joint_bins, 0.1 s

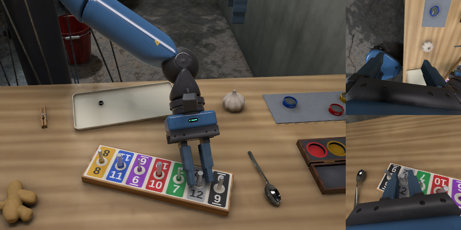R joints -7 26 42 -61 -47 -93, 678 -290 40, 57 -58 -59, -71 -70 0, 25. L joints -15 23 94 0 -111 -136, 558 90 197, 8 -2 -100, 48 -87 6, 94. Torso joints 769. Camera 805 -637 546, -35 63 -69, 85 52 4

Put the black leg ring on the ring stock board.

127 120 148 137 121 115 67 128 128 128 128 128 128 255 128
